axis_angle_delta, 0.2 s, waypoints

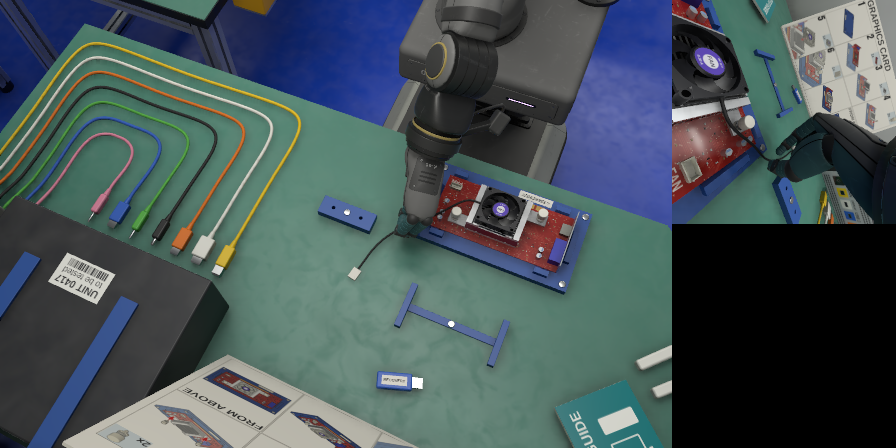R 497 40 29, 8 -29 -95, 97 26 1, 3, tips 13 28 104, 13 51 105, 5 37 62. Base. Camera 845 165 801, -36 -24 -90, -41 91 -8

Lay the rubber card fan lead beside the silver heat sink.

position: 0.0 0.0 -1.1; rotation: -0.21 0.98 0.00 0.5; gripper: 0.5; thumb: 0.0 -0.2 0.1; index: 0.0 0.2 0.1; middle: 0.0 0.0 0.0
